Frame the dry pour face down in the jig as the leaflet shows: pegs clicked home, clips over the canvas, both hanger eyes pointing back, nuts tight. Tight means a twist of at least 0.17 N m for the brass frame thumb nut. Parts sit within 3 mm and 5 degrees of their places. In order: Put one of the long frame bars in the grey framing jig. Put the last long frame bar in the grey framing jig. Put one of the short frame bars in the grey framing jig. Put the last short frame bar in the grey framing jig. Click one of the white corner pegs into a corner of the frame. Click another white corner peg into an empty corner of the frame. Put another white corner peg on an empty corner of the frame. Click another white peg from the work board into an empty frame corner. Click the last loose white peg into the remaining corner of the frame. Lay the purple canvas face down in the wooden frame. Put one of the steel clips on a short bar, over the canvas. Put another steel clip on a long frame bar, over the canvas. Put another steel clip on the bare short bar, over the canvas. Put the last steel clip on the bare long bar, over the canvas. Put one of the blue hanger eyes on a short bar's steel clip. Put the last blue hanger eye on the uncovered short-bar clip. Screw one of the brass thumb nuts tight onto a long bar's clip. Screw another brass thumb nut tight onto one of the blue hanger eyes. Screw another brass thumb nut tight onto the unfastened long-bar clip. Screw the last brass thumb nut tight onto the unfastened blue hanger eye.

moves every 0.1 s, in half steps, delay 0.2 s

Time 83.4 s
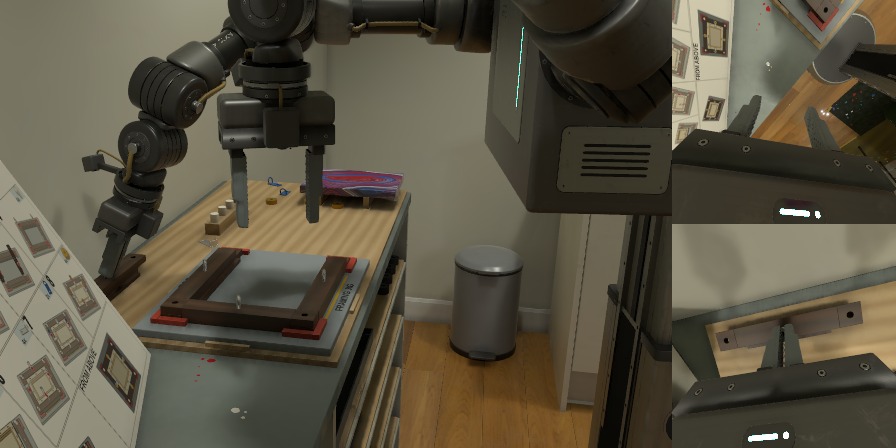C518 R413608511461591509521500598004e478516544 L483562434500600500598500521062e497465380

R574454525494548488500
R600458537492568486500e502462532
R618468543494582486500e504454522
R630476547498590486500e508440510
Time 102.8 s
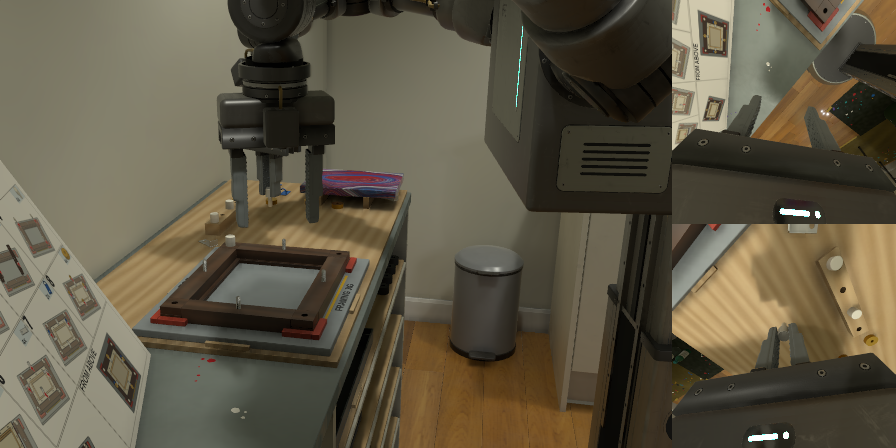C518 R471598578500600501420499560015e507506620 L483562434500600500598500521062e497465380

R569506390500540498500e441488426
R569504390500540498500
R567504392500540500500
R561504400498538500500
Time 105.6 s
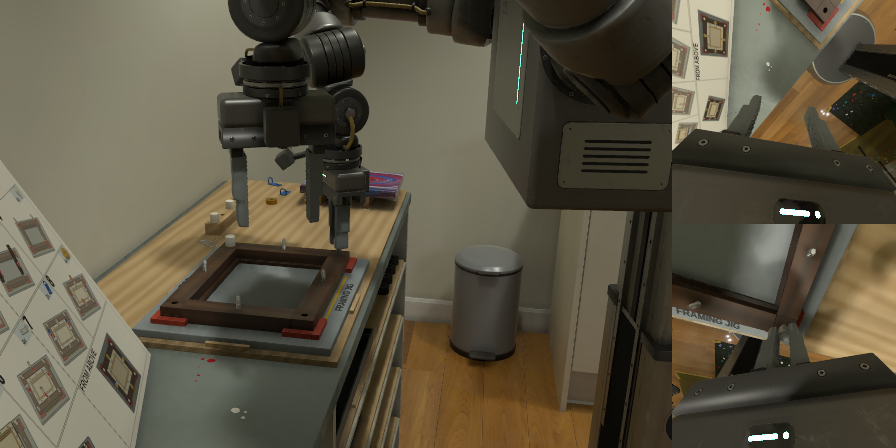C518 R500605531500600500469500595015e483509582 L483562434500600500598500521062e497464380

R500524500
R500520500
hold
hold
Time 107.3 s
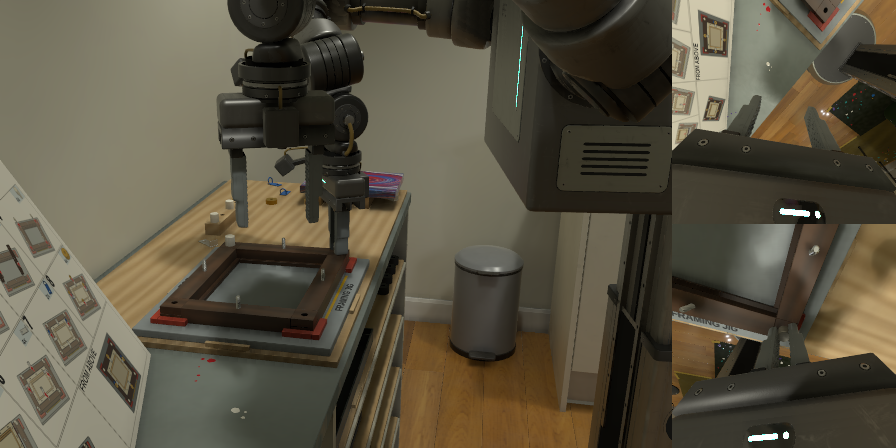C518 R500606531501600500469500595015e483511582 L483562434500600500598500521062e497465380

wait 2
R500496500
hold
R500496500
hold
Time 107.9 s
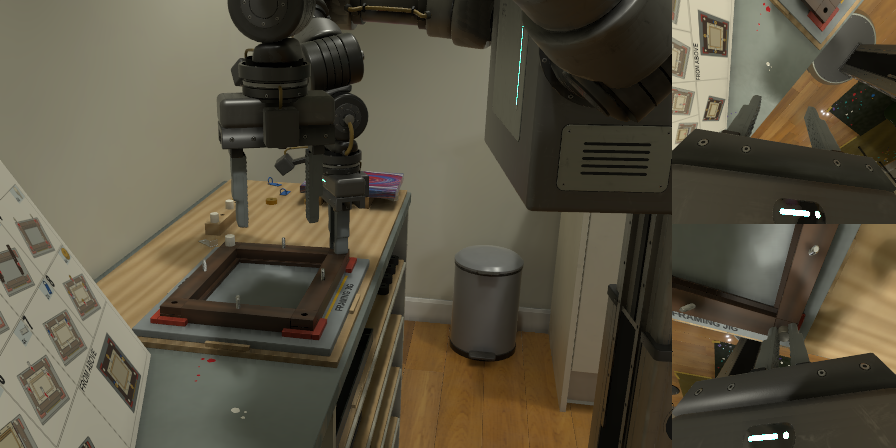C518 R500606531501600500469500595015e483511582 L483562434500600500598500521062e497465380

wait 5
R502500500
R502504500
R500506500
R500506500500500502512
R500504500
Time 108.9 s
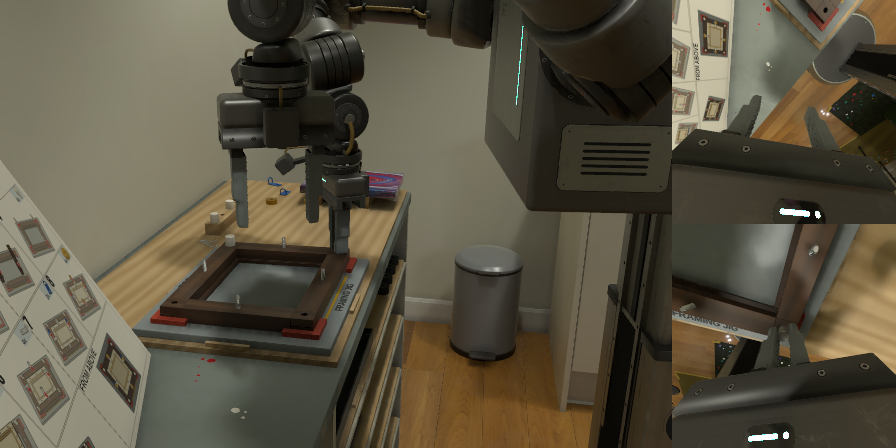C518 R500606531500600500469500595015e483511582 L483562434500600500598500521062e497465380

hold
hold
hold
hold
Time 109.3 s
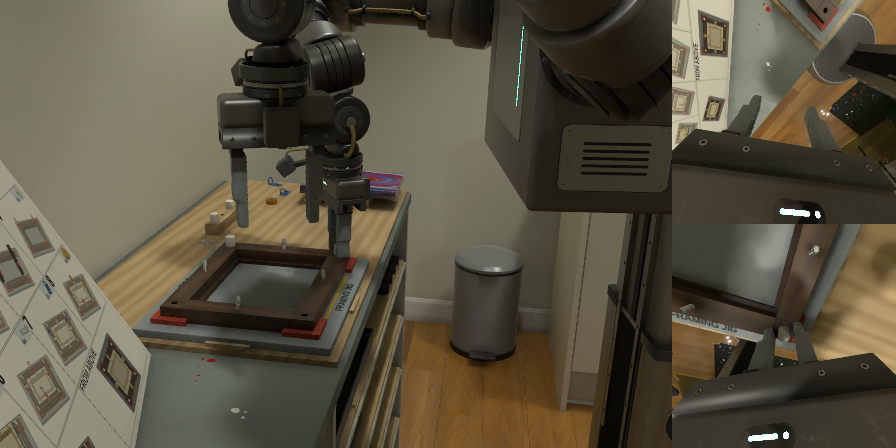C518 R500607531500600500469500595027e483512582 L483562434500600500598500521062e497465380

R498484502
R492468508500496500504
R476458522500488500500
R460458538500478498500
R438472556500466498500
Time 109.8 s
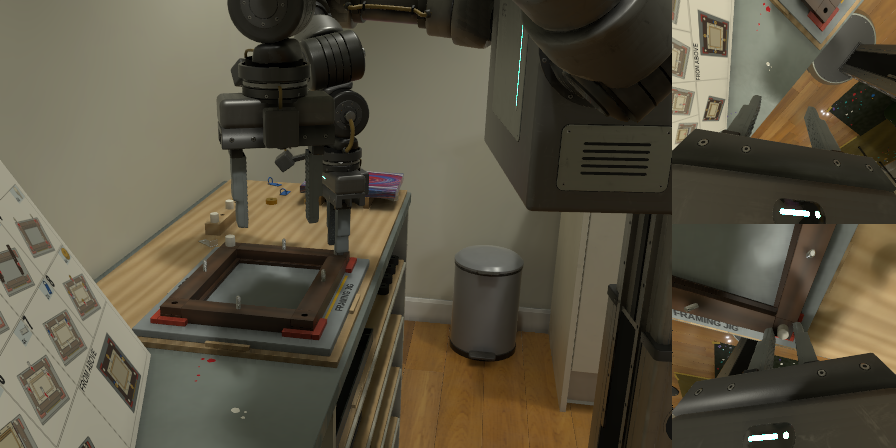C518 R499603532500600500467500594027e484507585 L483562434500600500598500521062e497465380

R419490571500458500500
R407502581500452500500e538496566
R405506583500450500500e534498556
R405508583500448502500e528498542
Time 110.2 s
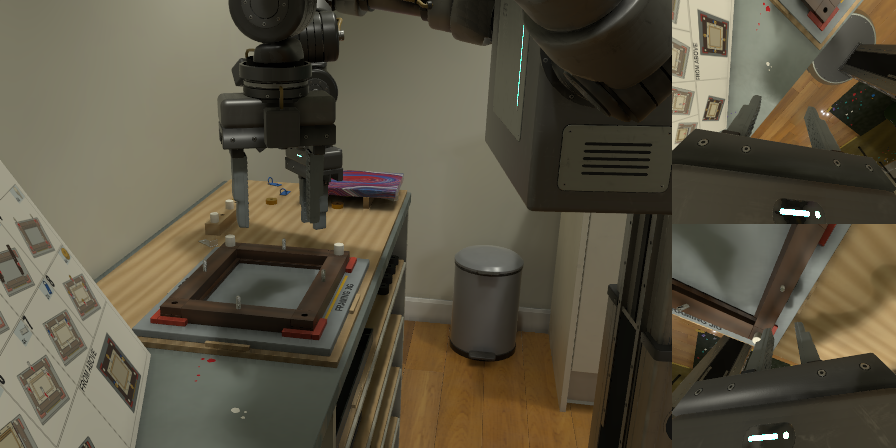C518 R487598542500600500448500585031e489504596 L483562434500600500598500521062e497465380

R405508583500448502500
R403508585500448502500
R403508583500448502500
R407508581502450502500
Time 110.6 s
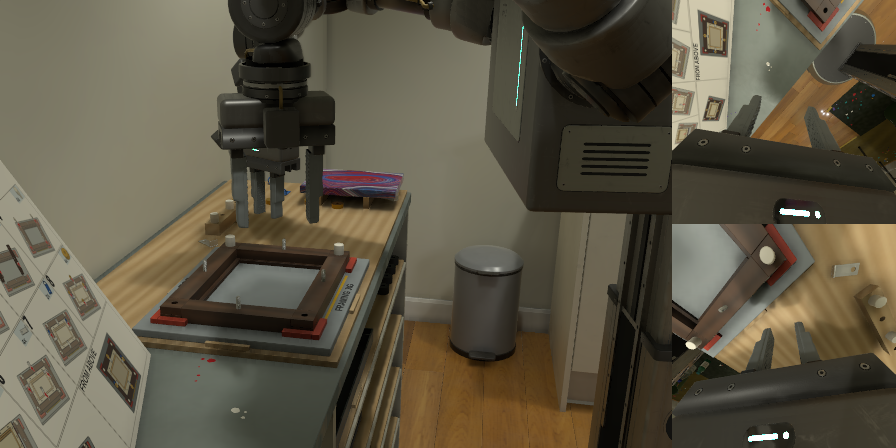C518 R468600559500600500421501562031e495504606 L483562434500600500598500521062e497465380

R415506573502454502500
R436504556502464500500
R458502534500476500500
R480502516
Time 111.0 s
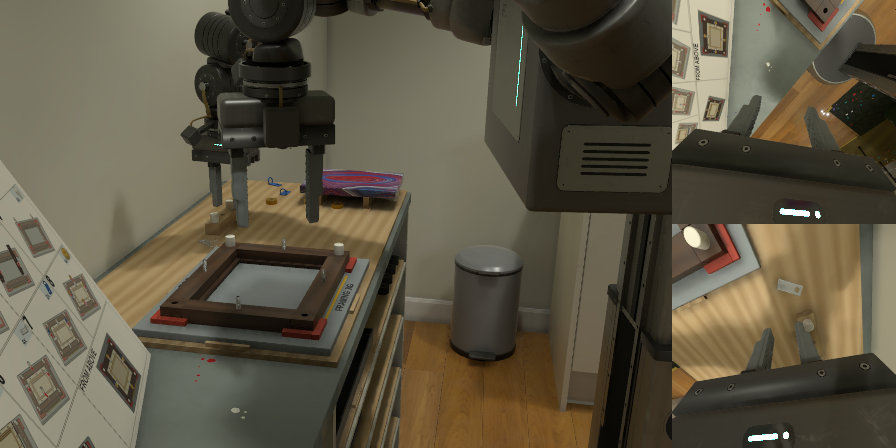C518 R448601575500600500405500531031e495505605 L483562434500600500598500521062e497465380

hold
hold
hold
hold
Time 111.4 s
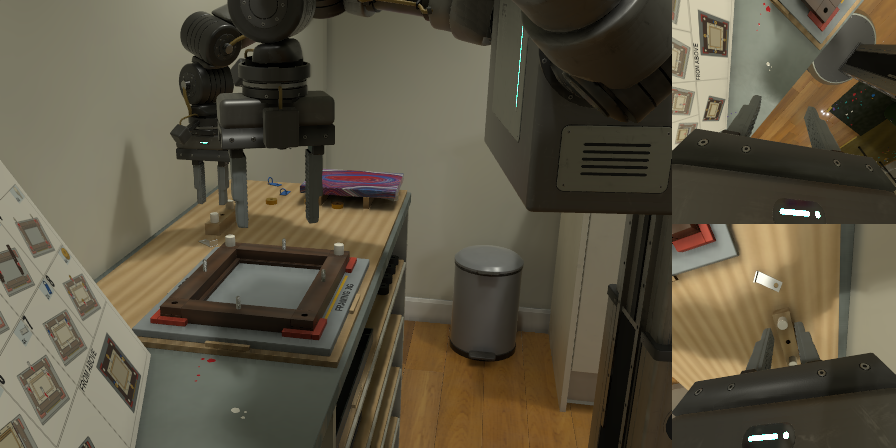C518 R443602580500600499402501521031e493505603 L483562434500600500598500521062e497465380

hold
R500500498
hold
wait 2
R502516500
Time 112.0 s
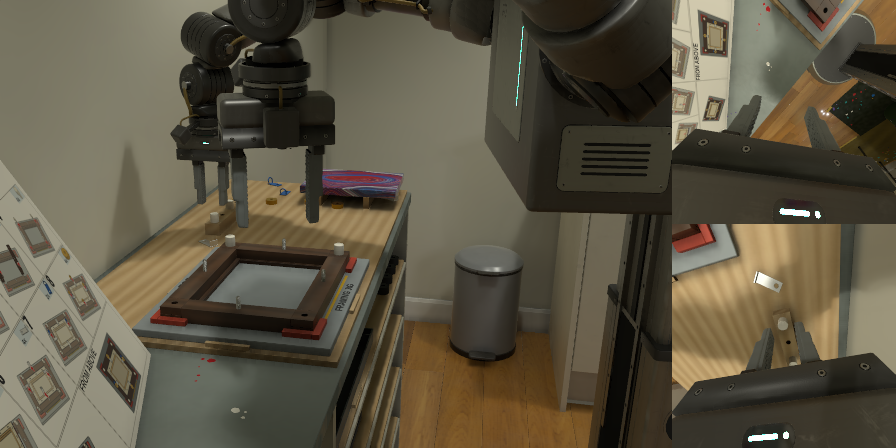C518 R443602579500600500402500521031e493505603 L483562434500600500598500521062e497465380

R504532500
R504540500
R502534500
R502522500
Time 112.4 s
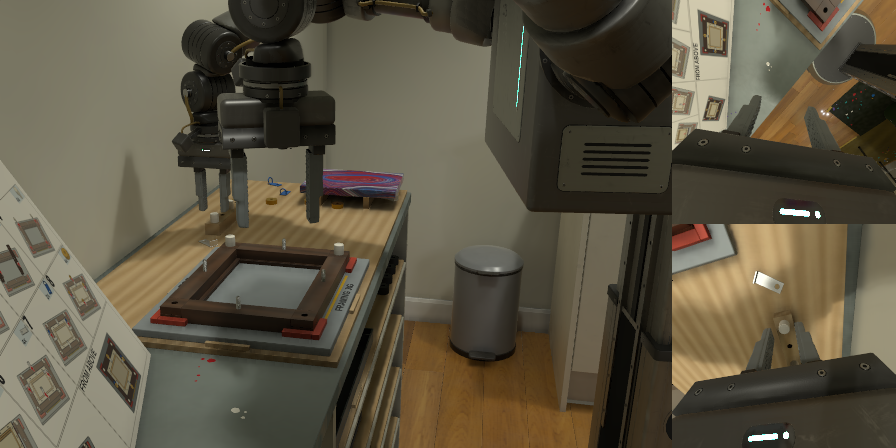C518 R443607579500600500402500521031e492508602 L483562434500600500598500521062e497465380

hold
hold
R500500500500500500470
hold
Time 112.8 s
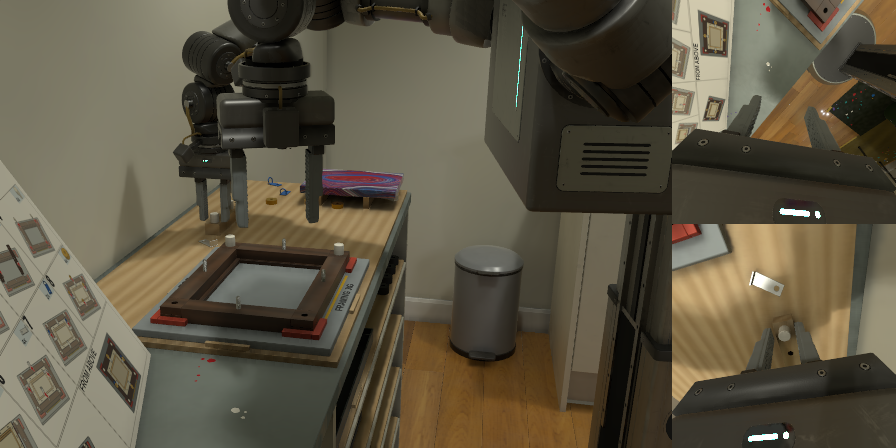C518 R443610579500600500402500521031e492510602 L483562434500600500598500521062e497465380

hold
hold
hold
hold
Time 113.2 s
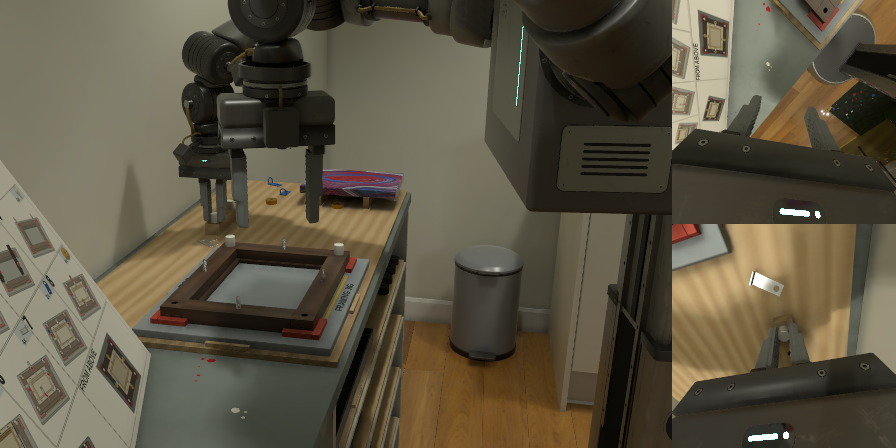C518 R443610579500600500402500521015e492510602 L483562434500600500598500521062e497465380

R500482498
R500462494500502502500
R500444478500510502500e502460496
R500442456500522500500
R501456426500540498500
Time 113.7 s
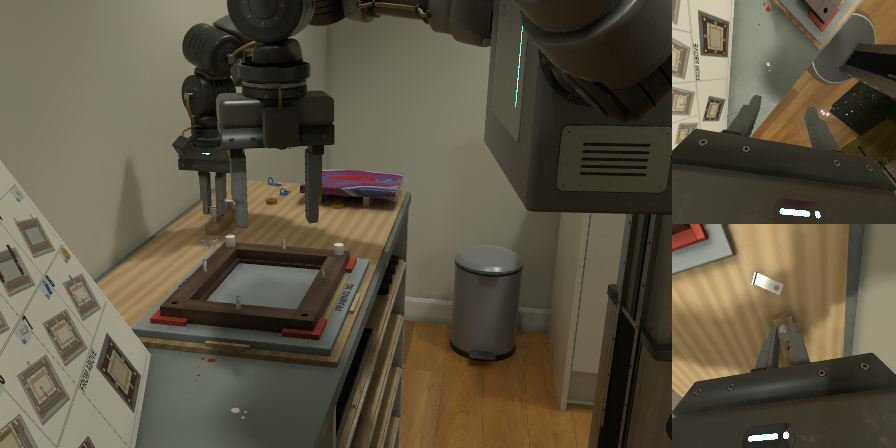C518 R443605579500600500403500523015e493508603 L482562434500600500598500521062e497465380

R501476400500554498500
R499492382500562500500
R499502374500568500500
R499504372500570500500
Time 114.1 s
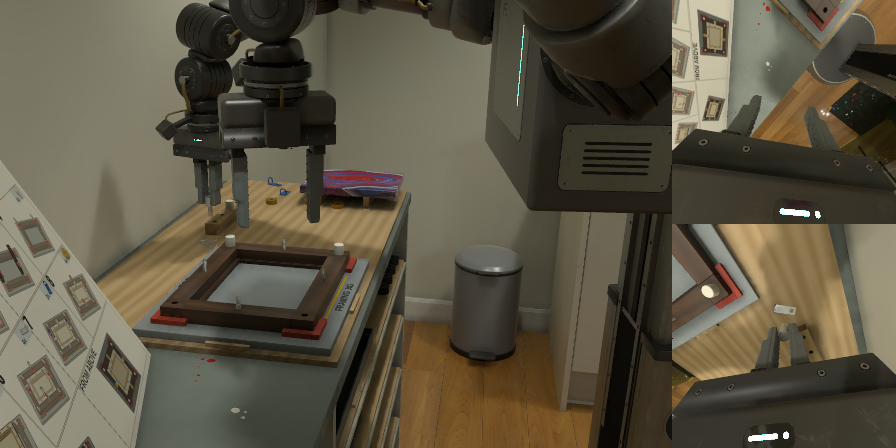C518 R444597559500600500417500556015e488504594 L483562434500600500598500521062e497465380

R501504370500572500500e465504406
R501504368500572500500e469500400
R501502370500570500500e475496396
R499504370500572500500e479506388
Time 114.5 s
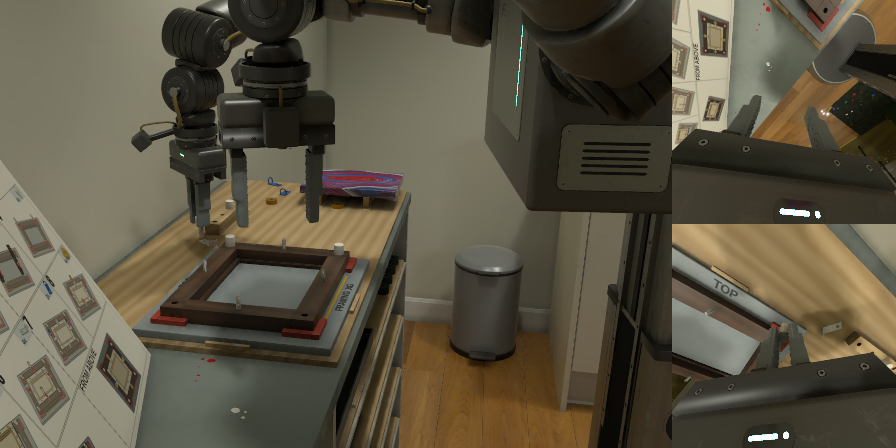C518 R444598533500600500454500589015e481506575 L483562434500600500598500521062e497465380

R499504370500572500500e485514386
R501504368498572500500e493510382
R501504372500570502500
R499502386500562502500
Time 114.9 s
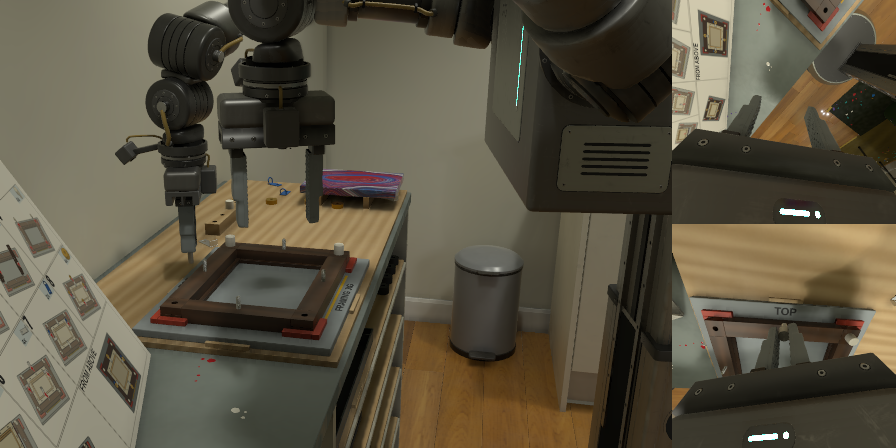C518 R444599506501600500503500600015e478508551 L483562434500600500598500521062e497465380

R501504400500554500500e511512400
R501502430500540500500e513500424
R500500458500524500500e510500450
R500500482500512502500e502506484
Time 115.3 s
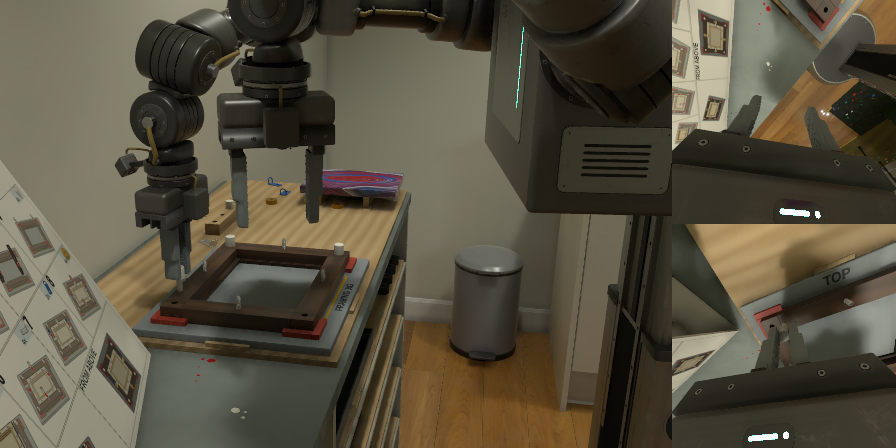C518 R444600485500600500540500591015e480510531 L483562434500600500598500521062e497465380

Re502504494
hold
hold
hold
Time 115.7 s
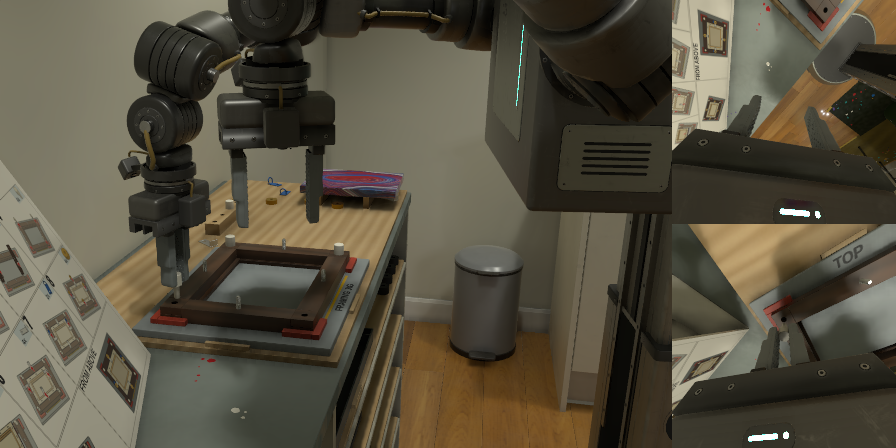C518 R444600483499600500546500589015e481511528 L483562434500600500598500521062e497465380

hold
hold
R500498504
hold
hold
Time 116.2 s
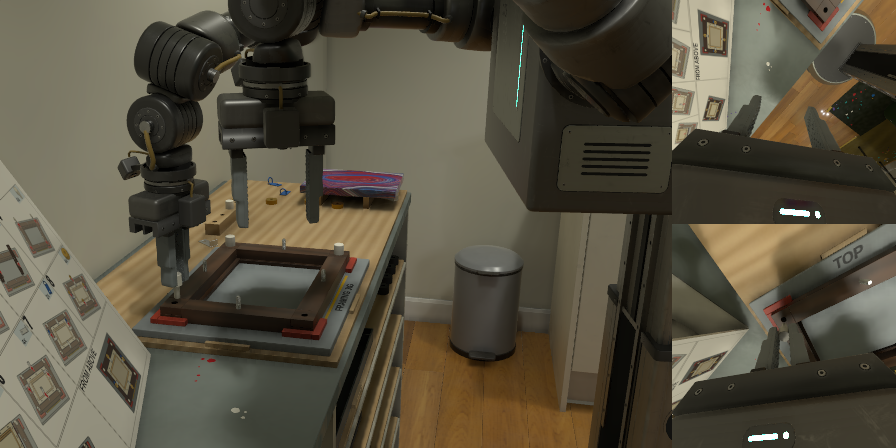C518 R444600483500600500545500589015e481511528 L483562434500600500598500521062e497465380

R500500500
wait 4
R500500500
hold
hold
R504502498502500504500
R506504498504500508500
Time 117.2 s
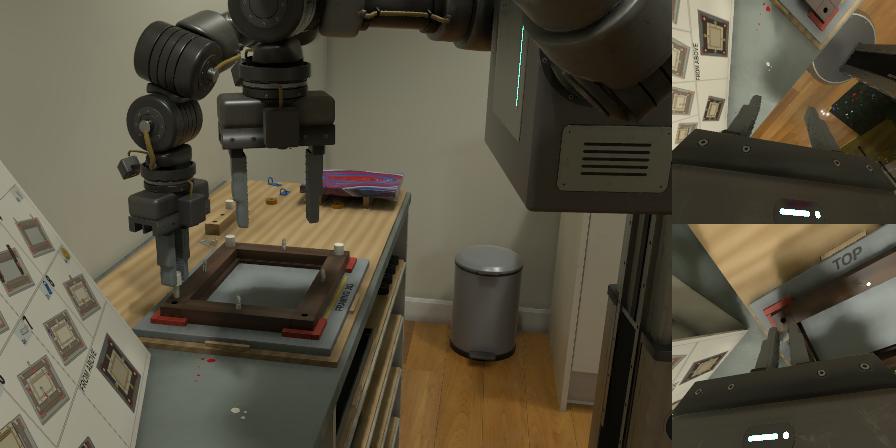C518 R444600483499600500545500589015e481511528 L483562434500600500598500521062e497465380

R506508498504500510500
R504510498504500508500
R504514498
R502514500
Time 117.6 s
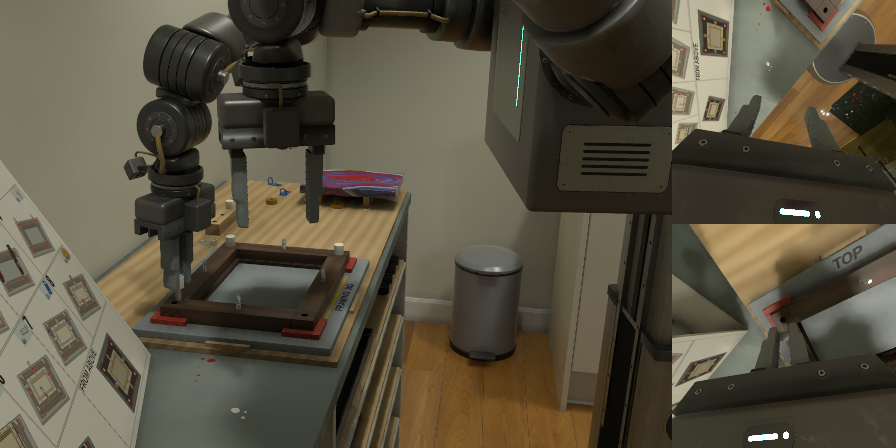C518 R445601483494600503545500589015e481511529 L483562434500600500598500521062e497465380

R500510500
hold
hold
R500506500
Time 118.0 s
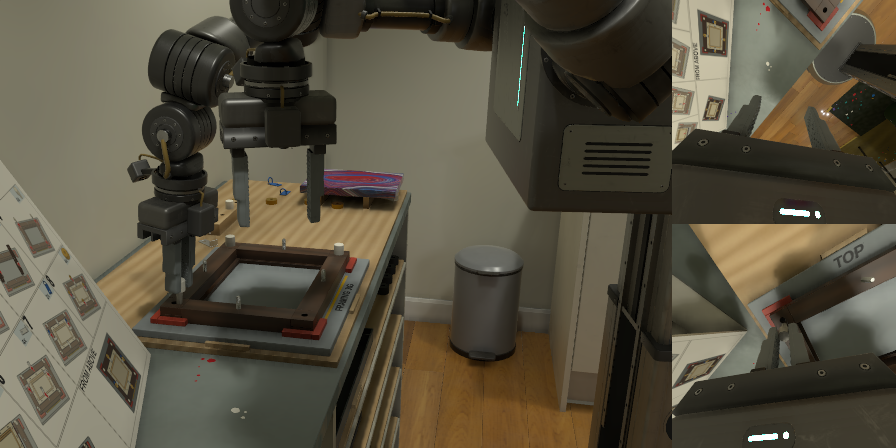C518 R445602483493600503545500589015e481511528 L483562434500600500598500521062e497465380

R500500500
R502492500
R504486498
R506484498
R506488498
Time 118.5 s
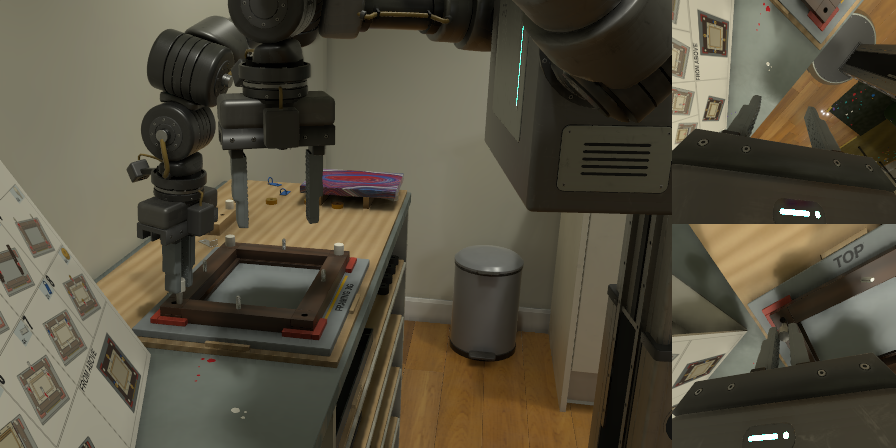C518 R445602482493600503545500589015e481511528 L483562434500600500598500521062e497465380

R504494498
hold
hold
hold
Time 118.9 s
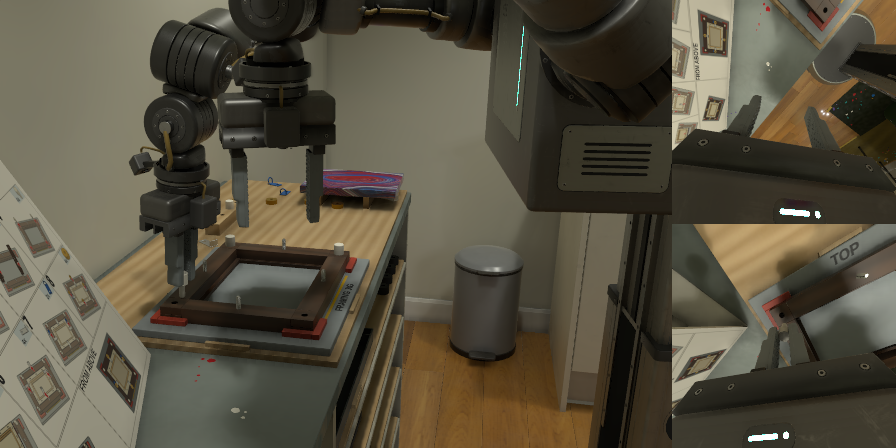C518 R447599482493600503545500589015e481510529 L483562434500600500598500521062e497465380

hold
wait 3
R498502502
R494506502
R494512502
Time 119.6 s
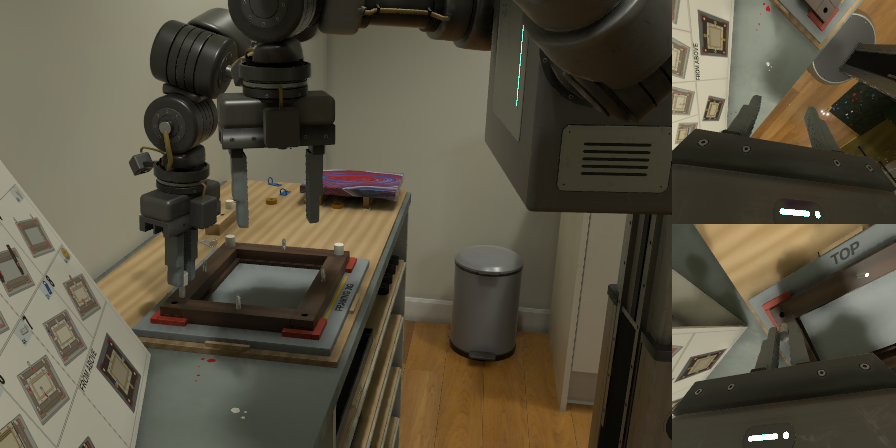C518 R447599482493600503545500589015e481510529 L483562434500600500598500521062e497465380

R496516502
R498516502
R500514502
hold
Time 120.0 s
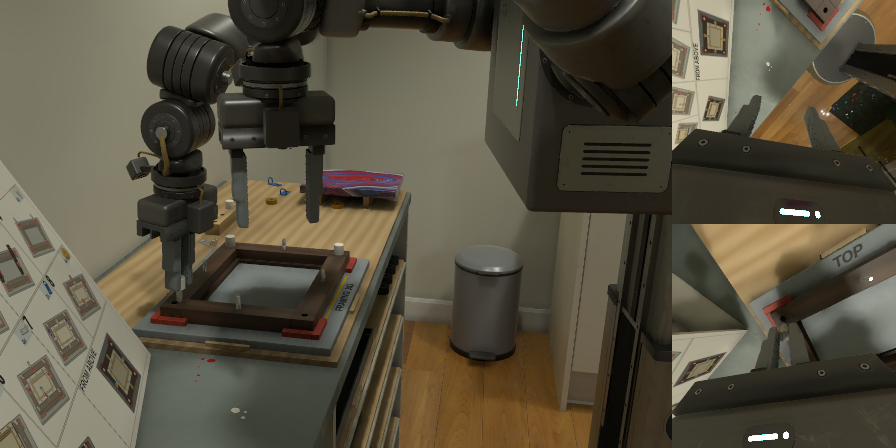C518 R445601482493600503545500589015e481511528 L483562434500600500598500521062e497465380

R500510500
hold
hold
R500506500
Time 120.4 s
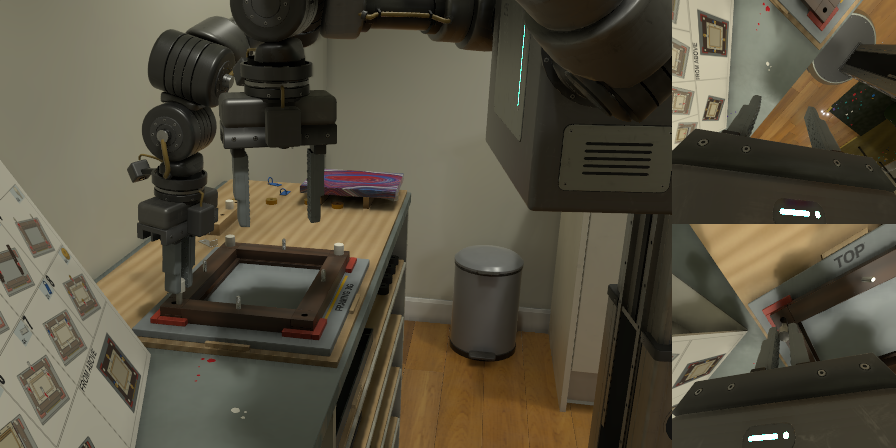C518 R445602482493600503545500589015e481512528 L483562434500600500598500521062e497465380

R500500500
R500494500
R502486500
R504484500
R504488500
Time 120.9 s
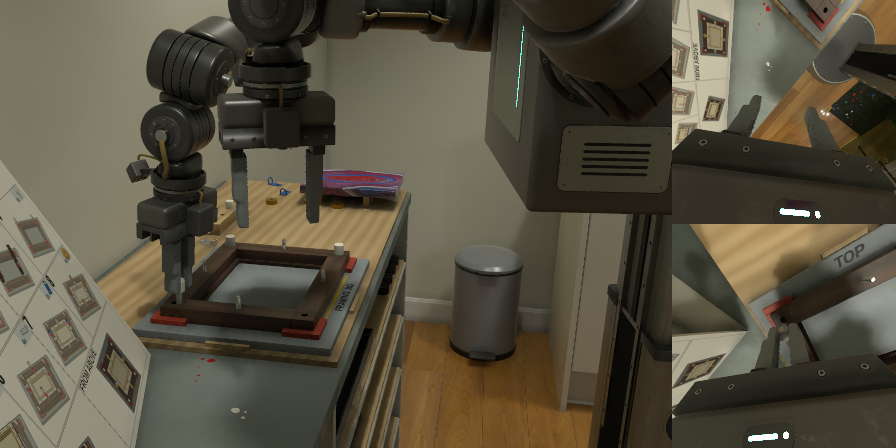C518 R445601482493600503545500589015e481511528 L482562434500600500598500521062e497465380

hold
hold
hold
hold
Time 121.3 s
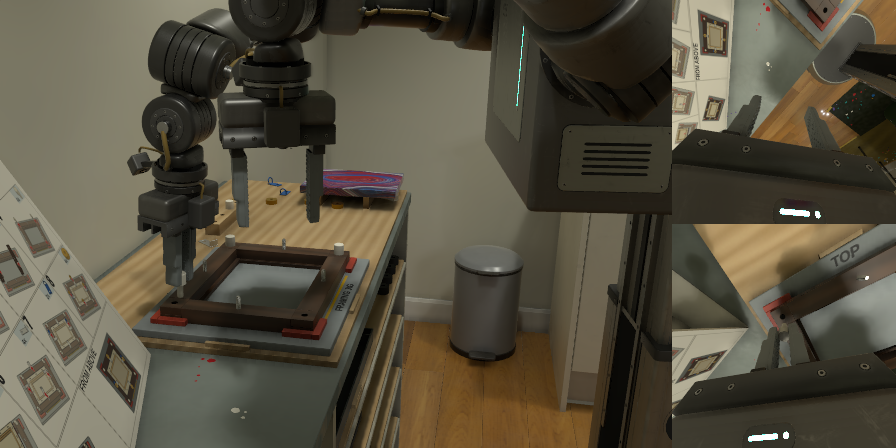C518 R446599482493600503545500589015e481510529 L483562434500600500598500521062e497465380

hold
hold
R500498500496500494500
R498498500492500488500
R498502500492500486500
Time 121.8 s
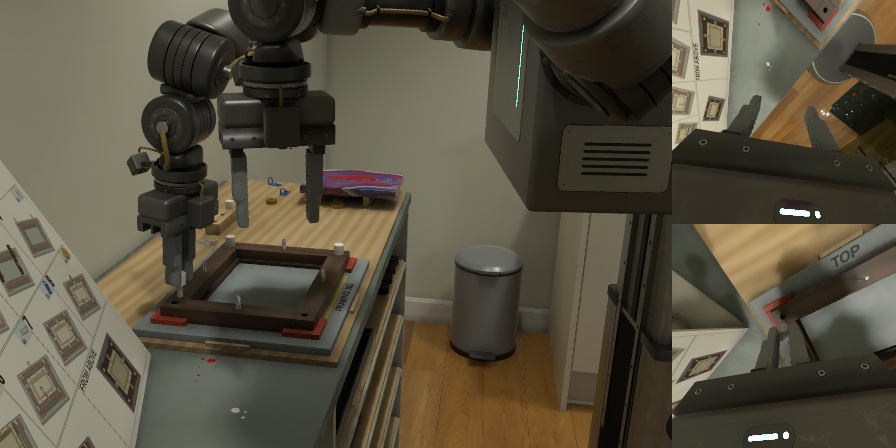C518 R446599482495600503545500589015e481510529 L483562434500600500598500521062e497465380

R500508500494500488500
R500512500
R500512500
R500508500
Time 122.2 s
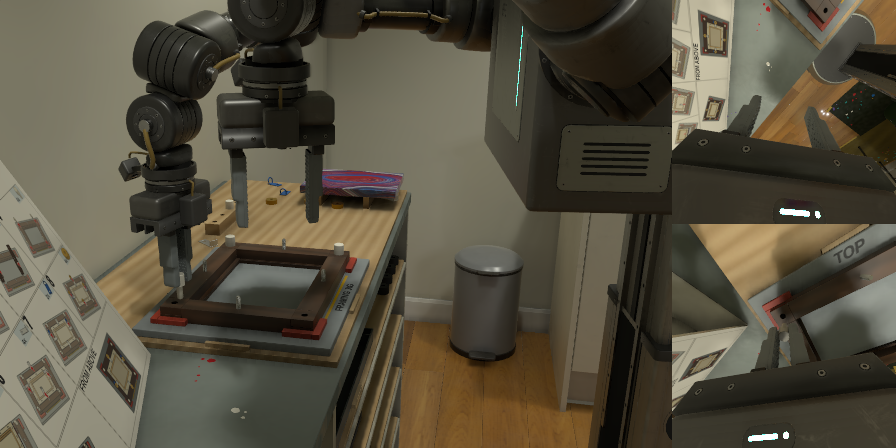C518 R445600482503600498545500589015e481512528 L483562434500600500598500521062e497465380

hold
hold
hold
R500504500
R500510500
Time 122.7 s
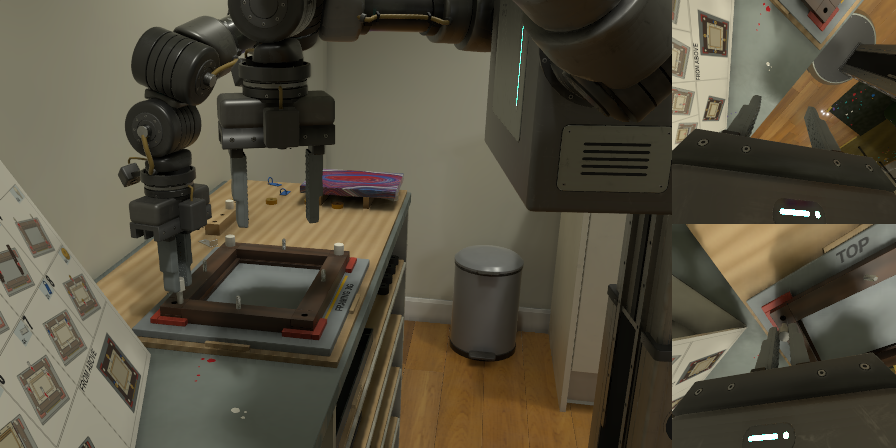C518 R445602482503600498545500589015e481513528 L483562434500600500598500521062e497465380

R500516502
R500524502
R500532502
R500536502
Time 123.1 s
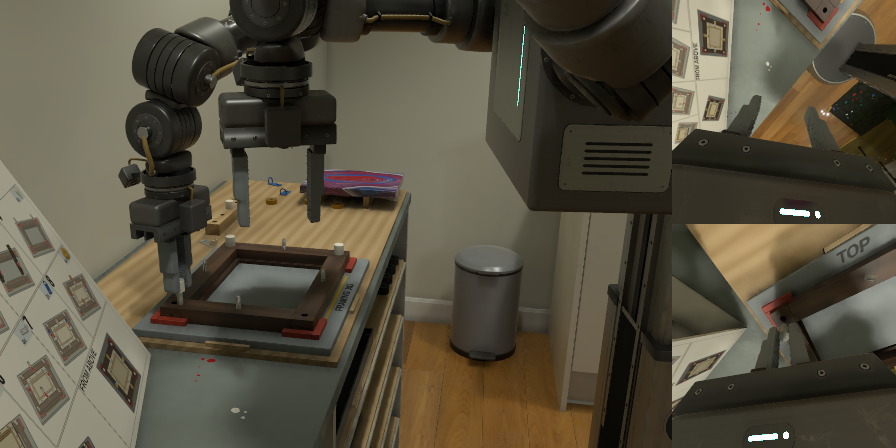C518 R445602482502600498545501589015e481513528 L483562434500600500598500521062e497465380

R500534502
hold
hold
hold
